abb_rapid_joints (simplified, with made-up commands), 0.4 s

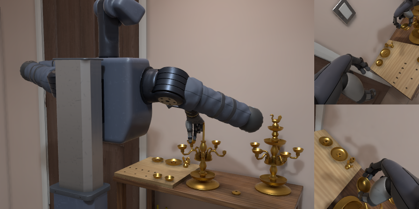R joints 60 42 -69 116 38 -80 59, 530 -123 191, 0 0 -100, 99 15 0, 37, tips 15 20 125, 24 72 125, 6 72 125, -10 40 61, -21 40 55. L joints 110 71 -98 127 -95 62 -151, 460 220 343, 0 0 -100, -86 50 0, 47, tips 15 -16 124, 24 -78 126, 7 -77 125, -10 -40 66, -22 -39 59. Torso joints 726. Base. Camera -876 -654 529, 89 45 -12, 45 -89 0
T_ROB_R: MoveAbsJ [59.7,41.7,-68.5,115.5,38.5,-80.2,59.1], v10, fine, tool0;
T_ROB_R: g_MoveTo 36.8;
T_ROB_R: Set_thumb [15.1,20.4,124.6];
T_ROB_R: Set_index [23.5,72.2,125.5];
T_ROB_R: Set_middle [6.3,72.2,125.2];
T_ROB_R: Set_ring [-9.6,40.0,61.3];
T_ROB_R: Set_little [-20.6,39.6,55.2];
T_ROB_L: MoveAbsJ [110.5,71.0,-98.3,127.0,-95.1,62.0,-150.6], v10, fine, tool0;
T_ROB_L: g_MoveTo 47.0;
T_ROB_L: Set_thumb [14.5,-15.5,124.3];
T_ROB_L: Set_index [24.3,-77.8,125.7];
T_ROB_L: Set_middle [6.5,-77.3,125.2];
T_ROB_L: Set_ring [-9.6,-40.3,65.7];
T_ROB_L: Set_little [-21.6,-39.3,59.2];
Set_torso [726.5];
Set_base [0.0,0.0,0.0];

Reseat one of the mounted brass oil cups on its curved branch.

T_ROB_R: MoveAbsJ [60.1,41.7,-68.2,115.7,39.0,-80.8,59.0], v20, fine, tool0;
T_ROB_R: g_MoveTo 23.0;
T_ROB_R: Set_thumb [15.1,29.5,122.6];
T_ROB_R: Set_index [22.8,66.8,124.6];
T_ROB_R: Set_middle [5.7,68.4,124.5];
T_ROB_R: Set_ring [-9.6,40.0,58.3];
T_ROB_R: Set_little [-21.0,40.4,52.0];
T_ROB_L: Set_middle [6.6,-77.4,125.2];
T_ROB_L: Set_ring [-9.6,-40.2,65.1];
T_ROB_L: Set_little [-21.5,-39.3,59.2];
